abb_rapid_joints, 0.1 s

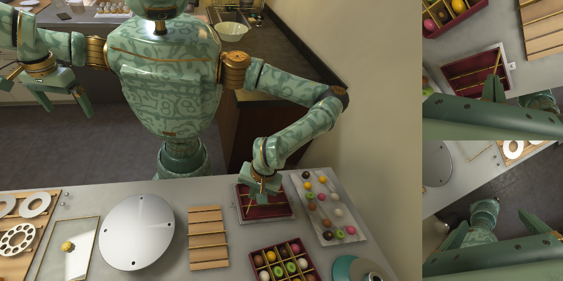R joints 136 52 -93 127 -97 119 -144, 343 -200 284, 0 1 -100, 0 -100 -1, 110. L joints 92 78 -87 124 -129 104 -2, 403 356 79, 4 1 -100, -27 -96 -2, 1. Torso joints 287. Base. Camera 707 243 659, -66 -7 -75, -16 99 4
T_ROB_R: MoveAbsJ [136.2,52.5,-93.4,127.0,-96.7,119.1,-144.5], vmax, fine, tool0;
T_ROB_R: g_MoveTo 110.0;
T_ROB_L: MoveAbsJ [91.7,77.7,-87.2,123.7,-128.7,103.7,-1.8], vmax, fine, tool0;
T_ROB_L: g_MoveTo 1.3;
Set_torso [287.1];
Set_base [0.0,0.0,0.0];

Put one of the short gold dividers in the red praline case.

T_ROB_L: MoveAbsJ [90.7,81.9,-86.2,123.9,-128.4,102.6,3.8], vmax, fine, tool0;
T_ROB_L: g_MoveTo 0.0;
Set_base [0.0,0.1,0.0];
